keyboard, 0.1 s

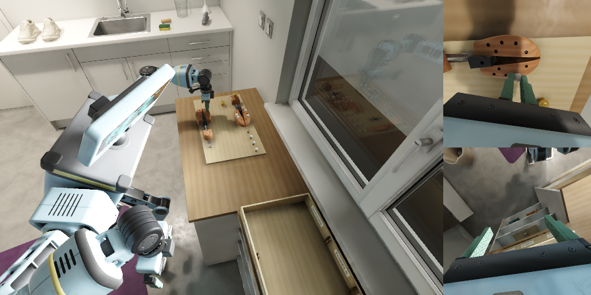R -174 650 180, 0 100 0, 4 0 100, 110. L -109 868 1115, -1 100 0, 5 0 100, 14. Base. Camera 945, -2 74 67, 100 2 0

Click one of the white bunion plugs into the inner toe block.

L> a1 f2 x14
